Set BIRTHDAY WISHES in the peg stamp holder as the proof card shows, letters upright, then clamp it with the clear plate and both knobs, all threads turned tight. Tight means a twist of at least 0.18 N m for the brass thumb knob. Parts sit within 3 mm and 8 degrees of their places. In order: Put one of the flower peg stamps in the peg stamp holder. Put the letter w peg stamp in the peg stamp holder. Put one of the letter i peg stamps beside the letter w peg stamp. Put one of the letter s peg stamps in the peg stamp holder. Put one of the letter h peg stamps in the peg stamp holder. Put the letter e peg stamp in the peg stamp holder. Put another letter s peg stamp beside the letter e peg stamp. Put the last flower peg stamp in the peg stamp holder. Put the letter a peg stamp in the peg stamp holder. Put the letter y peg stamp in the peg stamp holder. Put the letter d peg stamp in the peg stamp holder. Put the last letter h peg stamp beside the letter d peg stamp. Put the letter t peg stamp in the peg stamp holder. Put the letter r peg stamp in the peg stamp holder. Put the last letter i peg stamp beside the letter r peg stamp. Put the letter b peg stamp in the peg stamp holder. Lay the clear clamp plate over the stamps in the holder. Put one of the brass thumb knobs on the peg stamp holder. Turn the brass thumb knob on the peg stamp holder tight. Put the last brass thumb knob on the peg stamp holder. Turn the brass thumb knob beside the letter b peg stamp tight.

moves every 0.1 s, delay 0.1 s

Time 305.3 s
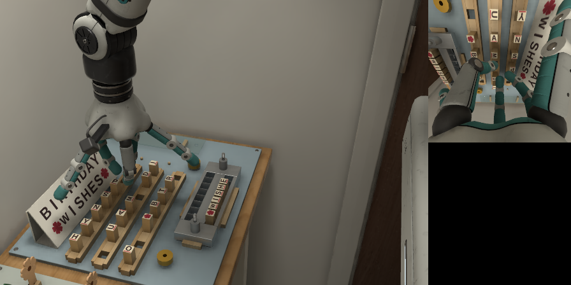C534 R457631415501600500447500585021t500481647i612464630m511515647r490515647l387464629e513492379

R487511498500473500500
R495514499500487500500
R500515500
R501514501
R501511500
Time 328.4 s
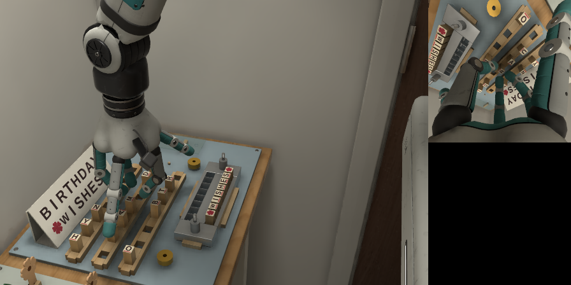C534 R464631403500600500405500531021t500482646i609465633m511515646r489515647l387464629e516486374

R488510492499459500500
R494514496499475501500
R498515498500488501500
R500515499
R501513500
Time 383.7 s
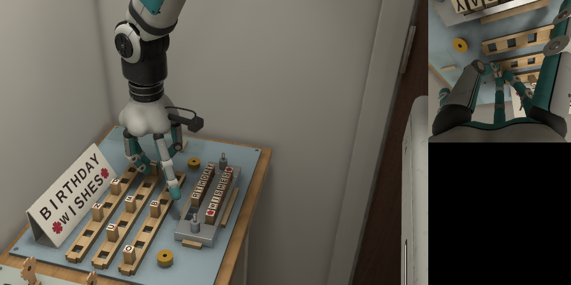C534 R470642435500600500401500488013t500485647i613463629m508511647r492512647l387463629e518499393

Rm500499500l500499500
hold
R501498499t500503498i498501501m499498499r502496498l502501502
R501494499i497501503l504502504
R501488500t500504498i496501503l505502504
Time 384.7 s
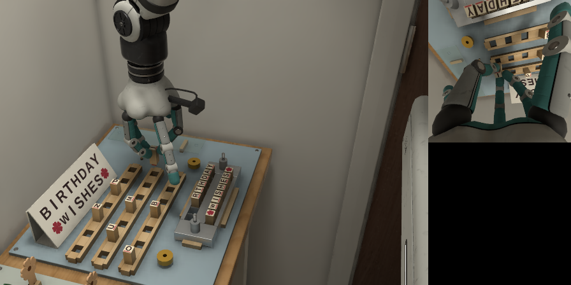C534 R472630433500600500401500488011t500486647i604466636m508510646r492512647l395466636e522490388

R523493468l503501502
R529498460
R531499457
R529501459
R524502466
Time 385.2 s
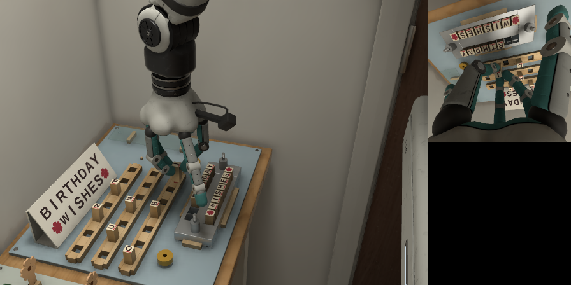C534 R485629413500600501401500488011t500486647i603466638m508510646r492512647l398467638e527479379

R516502478
R509502488
hold
Ri499501501m498500500r502495497
hold
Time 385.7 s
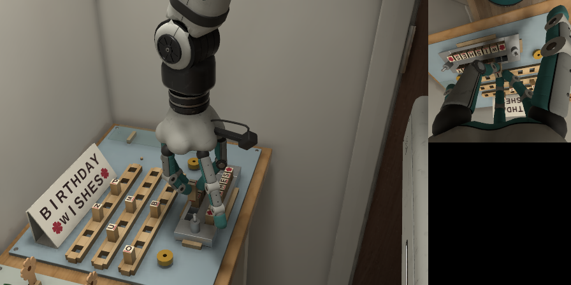C534 R490630406500600500401500488011t500486647i602467638m508510646r492512647l398467638e528478377

hold
R501505500
R501511501500501500500
R501513501
R501511501500501500500
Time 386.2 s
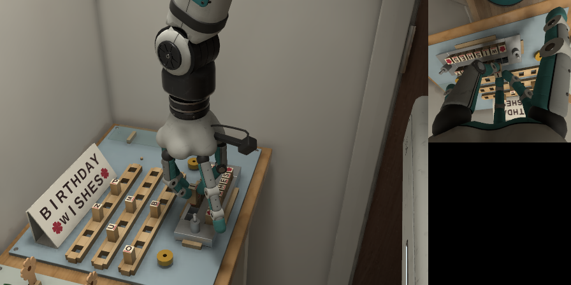C534 R490634407500600500401500489011t500486647i602467638m507510646r492511647l398467638e526480379

R501510500
R501508500
R501508500500500501500
R501508500
R500508500
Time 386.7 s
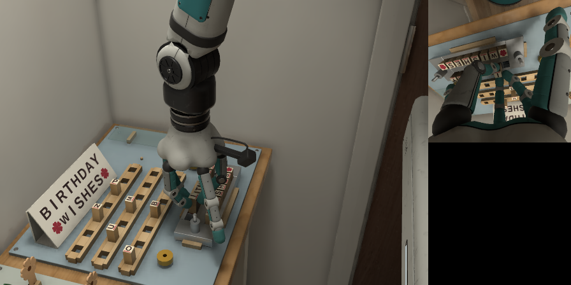C534 R490639407500600500401500490011t500486647i602467638m507510646r492511647l398467638e523484381

R500507500
R501504499
hold
R501500500
Rt500504498m499500500r503496498
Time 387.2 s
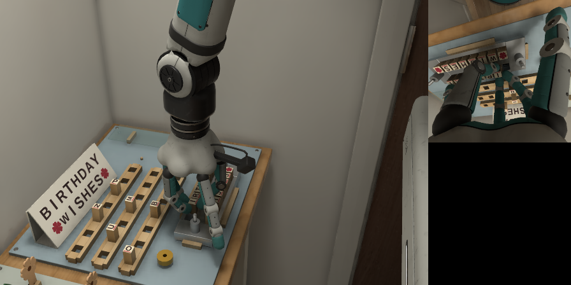C534 R490641407500600501401500489011t500486647i602467638m507510646r492511647l397467637e522485382

Rt500503499r503497499
Rt500501500m499500500r501499500l501500500
Rt500499500m500500499r500500499l499500500
Rr499500499l499500500
Rt500499499m501501499r499500499l501500500
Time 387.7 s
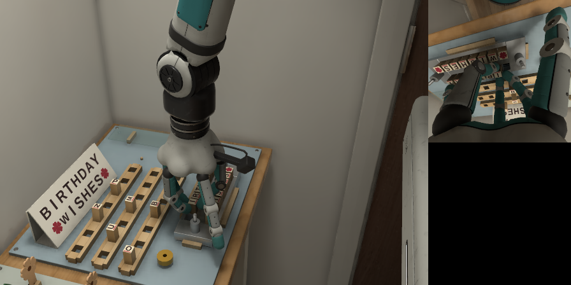C534 R490641407500600501401500489013t500485647i602467638m507510646r491512647l395466636e522485382

Rt500498500r499501500l499500499
Rt500496500m502503501r498503500l499500499
Rm502503501l502500501
Rt500498500
Rl504501502
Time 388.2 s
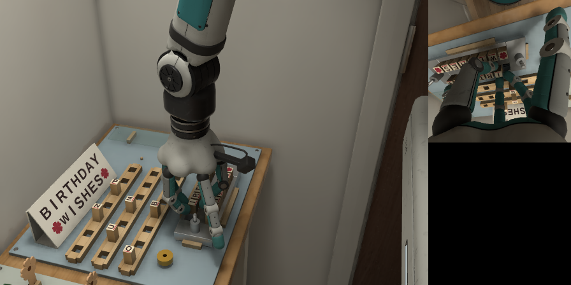C534 R490641407500600500401500489020t500481647i602467638m509513646r489515647l395466636e522485382

Rl503501502
R501495499
R501489499l503501503
R501483500i501500499m501501500l500500501
R500480500i506498495l494498496
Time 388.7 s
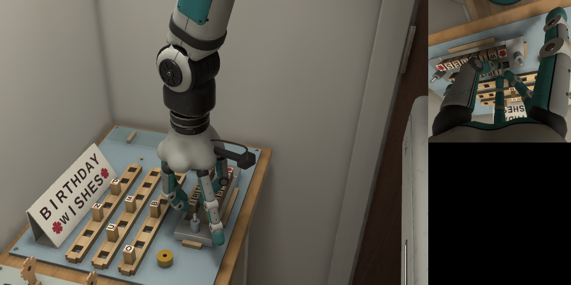C534 R490637407500600500401500489021t500481647i602467638m510514647r489515647l398467638e524482380

R494480500i508497493l492497493
R486483499i509497493l492497493
R475490499500499500500i506498495
R468497499l496499497
R470504499500499500500i501499499l498499498
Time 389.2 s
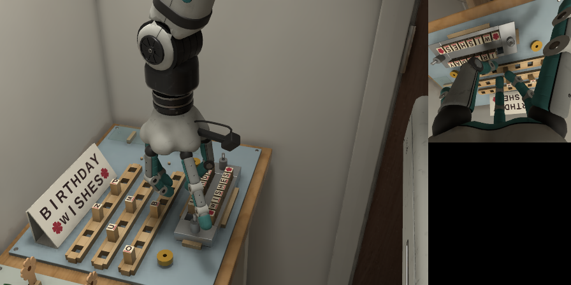C534 R480631406500600500401500489021t500481647i611464631m511515647r489515647l388464630e524481377

R478509498i503499497
R489513499
R497515500i502499498l498499498
R500515500i502499498l498499498
R501514500l496499496
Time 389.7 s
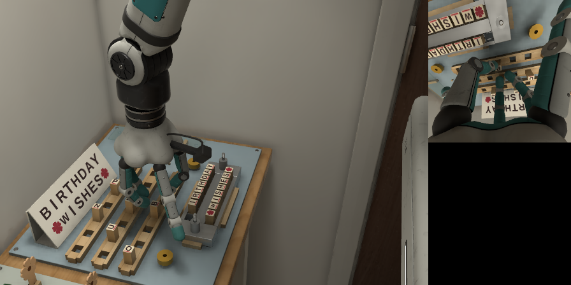C534 R473638406500600500401500488021t500481647i612463630m511515647r489515647l389464631e517487378

R501511500i501500499l498499498
R501507500
R501503500l498499498
Rl499500499
hold
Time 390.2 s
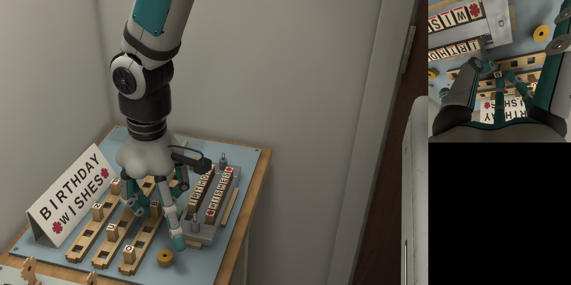C534 R473641406500600500401500488021t500481647i613463629m511515647r489515647l388463629e516490379

hold
Rt500504500m498497500r502496500
Rt500505500m497496500r503495500
Rt500502500m500499500r501499500
Rt500504498i497501502m498497498r503497498l502501502
Rt500504498i495501504m498497498r503497498l505502504
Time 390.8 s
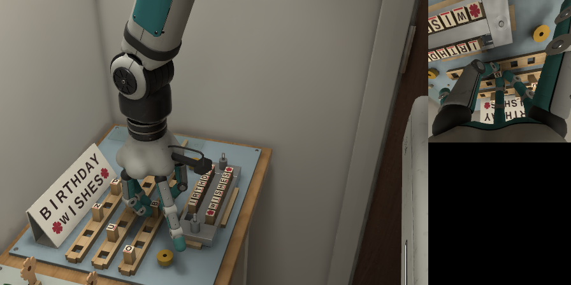C534 R473641406500600500401500488015t500485647i612464630m509512646r491513647l388463629e516490379

Ri494502505l506502505
R501496500l506502505
R501492500i496502504m499499500r502496498l505502504
R501486500i495502504l505501504
R501480500l504501503
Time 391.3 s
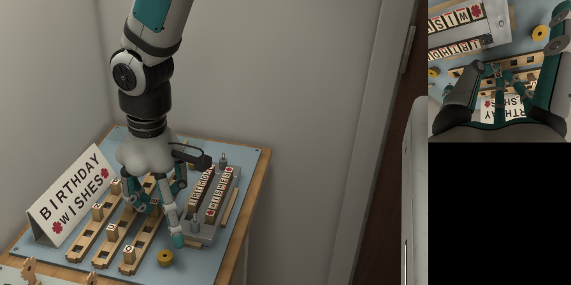C534 R473638406500600500401500488012t500486646i605466636m508510646r492512647l396466636e517488378

R502477500
R505477499
R512483497
R523490495
R530497493
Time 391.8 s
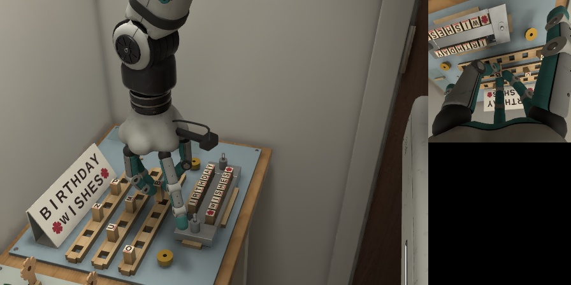C534 R478629405500600500401500488011t500486646i603467637m508510646r492512647l398467638e524480375

R531500493
R524502494
R514502497500499499500
R506501499
hold
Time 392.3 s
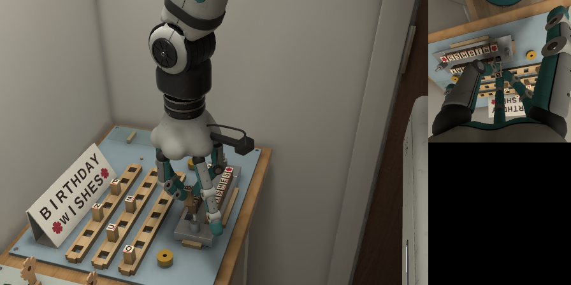C534 R488630402500600500401500487011t500486646i603467637m508510646r492512647l398467638e527477375

hold
hold
R501505500500503500500
R501511500500504500500
R501513500500503501500
R501512500500502501500
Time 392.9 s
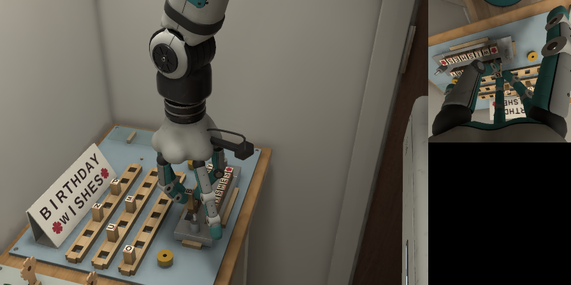C534 R488633402500600500400500491011t500486646i603467637m508510646r492512647l398467638e525479377

R501510500
R501509500
R501508500
R501508500
R501508500
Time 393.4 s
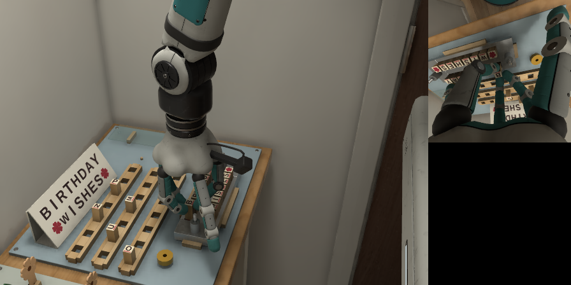C534 R488639402500600500400500492011t500486646i603467637m508510646r492512647l398467638e522483379

R501507500t500502499i499500501m498499499r501496498
hold
R501501500
hold
R501500501499500500500
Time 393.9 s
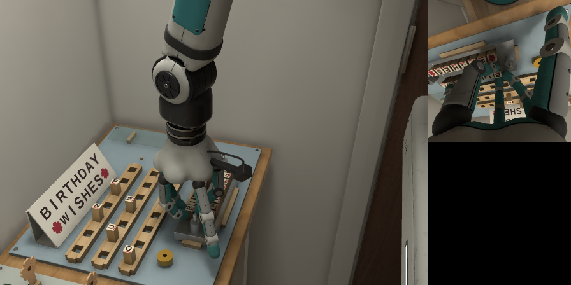C534 R488641402500600501400500492011t500486646i602467638m507510645r491511647l397466637e521484379

hold
R501500500
Rr501498499
Rt500501500m499500500r500499500l501500500
Rt500499500m500501500r500501500l501500500
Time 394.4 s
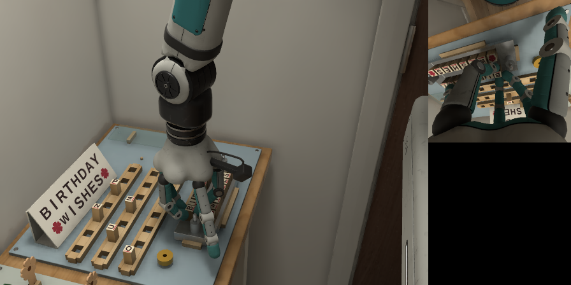C534 R488641402500600501400500492011t500486646i602467638m507510645r491512647l397466637e521484379

Rm501501500l500500501
Rt500499500m501501500r499501500l501500501
Rt500499500m501501500l501500501
Rt500497500m502502500r498502500
hold
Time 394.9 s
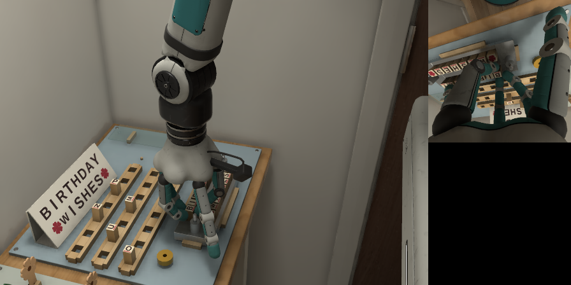C534 R488641402500600500400500492015t500484647i602467638m508511646r490513647l396466636e521485379

hold
Rl502501501
R501499500
R501494500
R501487500l502501502
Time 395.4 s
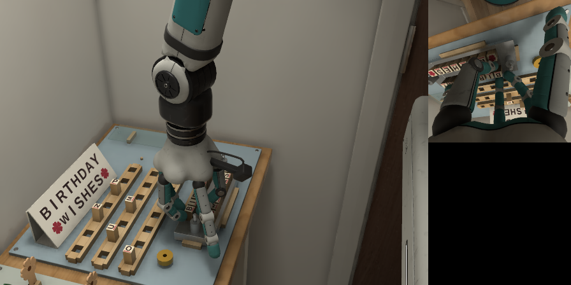C534 R488641402500600500400500492019t500482646i602467638m509513646r489515647l397466637e522484379

R501478501500502500500i503499498m500501500l498499499
R502471504500505500500i507498495m501502501l494498495
R504468511500517500500i508497493l492497494
R506468519499530500500i507498494l493498494
R508473525499539500500i505498495l495498496
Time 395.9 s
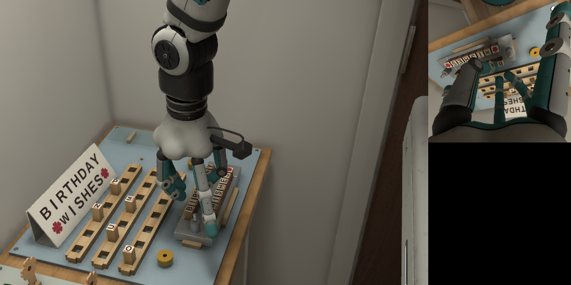C534 R489628406500600500400500510020t500482646i608465634m510514646r489515647l391465633e531475376

R509479527500541500500l497499497
R507488522500534500500i502499498
R505495516500524500500
R503499508500513499500
hold
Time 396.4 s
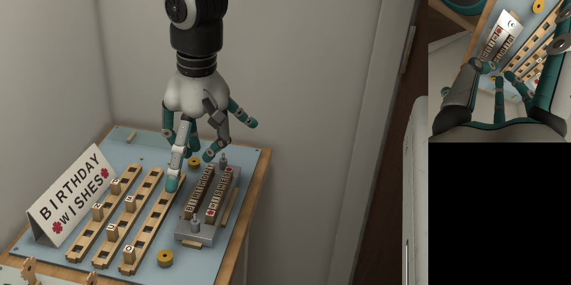C534 R493620417500600499423500564020t500482646i613463629m510514646r489515647l390464632e535474378

Rl497499498
hold
R501500501500501501500t500498500m501502500r500501499l496499496
R498501507500506501500t500495500m503505500r497504499l498500498
R494502514500512500500t500492500m505507500r495507500
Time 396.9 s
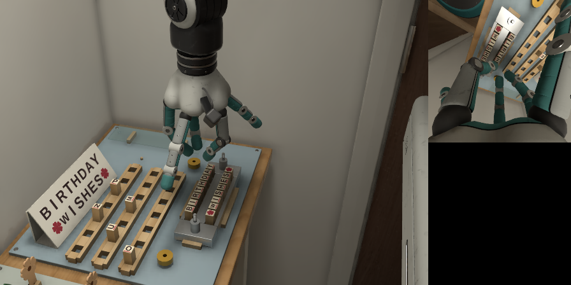C534 R492620417500600500425500566022t500481646i613463629m511515646r489515646l388463630e535474379

R487503525500519500500t500490500m507509500r494509500
R481505535500525500500t500489500m507509500r493510500
R477507544500528500500t500488500m508510500r493510500
R475508550500529500500t500488500m507510500r493510500
R473508553501529500500t500488500m507510500r493510500
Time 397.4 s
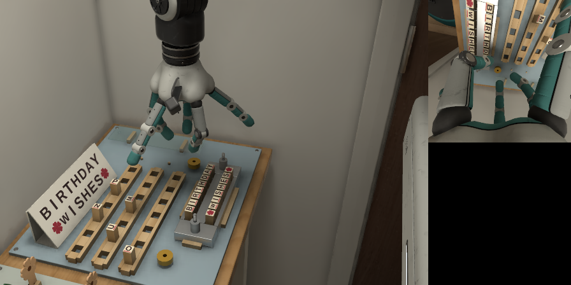C534 R483623435500600499458501591052t500465647i613463629m520527646r480527646l388464629e529485389

R472508554501528500500m505508500
R473508551501528501500
R475508547501528501500
R480508539501527500500
R485510529501523500500
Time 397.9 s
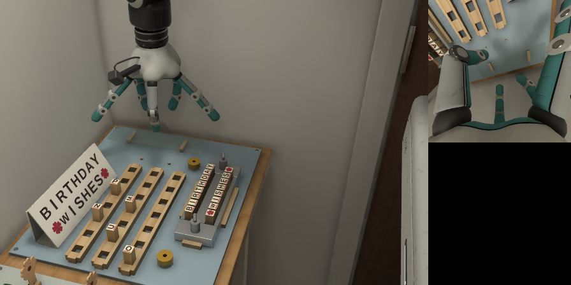C534 R469628462500600499510501600073t500455647i613463629m526536646r474536646l388464629e522506402

R491511516501515501500
R496511507501507501500
R499511502
R500511499
R501508499
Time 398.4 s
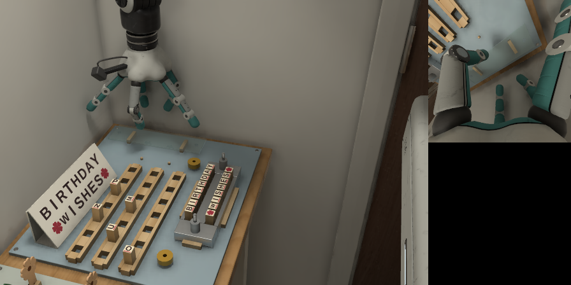C534 R465635469500600500529500596073t500455647i613463629m526537646r474536646l388464629e520514405

R501505499
hold
hold
hold
hold
hold
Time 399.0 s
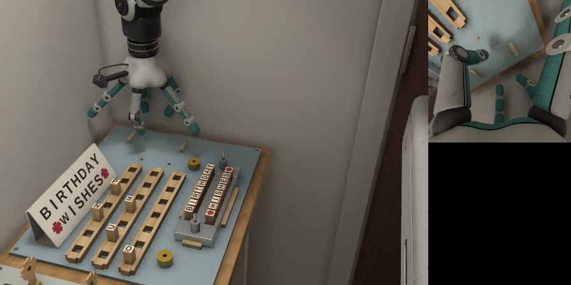C534 R465637469500600500528500596073t500455647i613463629m526537646r474536646l388464629e520515405

R500499498
hold
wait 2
R501503499
R500508499
R500512498
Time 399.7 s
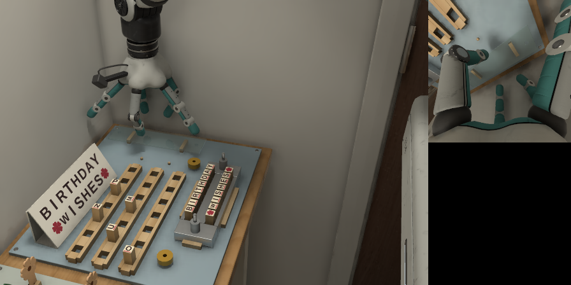C534 R465638468500600500528500596073t500455647i613463629m526537646r474536646l388464629e519516406

R500513498500499500500
R501514498
R501513499
R501510499
R501506499
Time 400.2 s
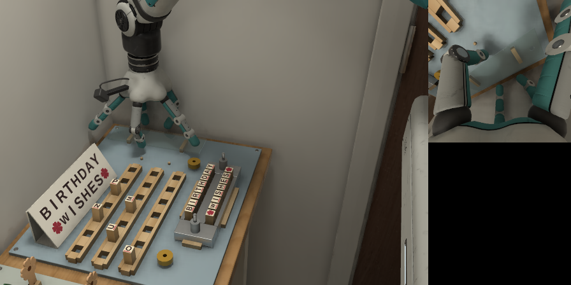C534 R465646468500600500528500596073t500455647i613463629m526537646r474536646l388464629e518522407

hold
hold
hold
Rt500504501i501500499m499498501r501498501l499499499
hold
Rt500504500l499499499
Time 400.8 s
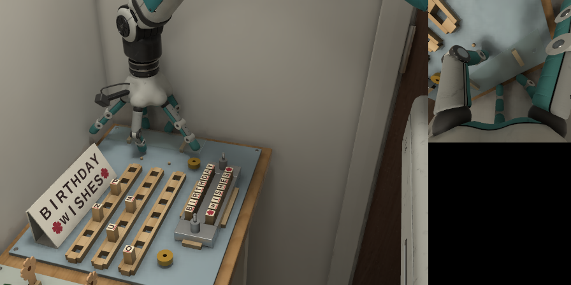C534 R465647468500600500528500596070t500458647i613463629m525536647r475535647l387463628e518522407

Rt500505499i501500499m499498500r501498500l499500499
Ri501500499m498497500r502498500l499500499
Ri501500499r502498500
Ri501499499m498497500r502498500l499500499
Rt500502500i501499499m498497500r502498500l499500499
Ri501499499r502497500
Rt500503501i501500499m498497500
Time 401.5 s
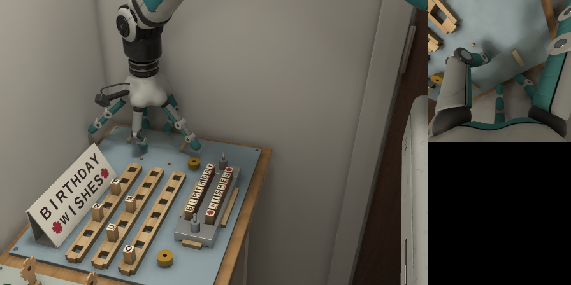C534 R465647468500600500528500596061t500462647i616462626m523532648r477532647l385463627e518522407

Rt500504500i501500499m498496499r501496499
Ri501500499r502496499
Rt500504498m498495499r502495499
R500494499
R500486499t500503498
R501476500
R501469499
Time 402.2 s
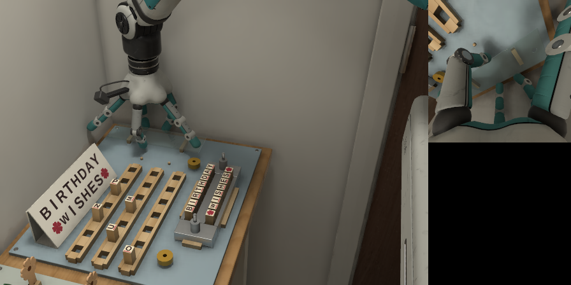C534 R465643468500600500528500596060t500462647i616462626m523531647r478530647l385463627e519518406

R503467497500503500500
R505469493500508500500
R511476485499518500500
R516483477499527500500
R523491468500533500500
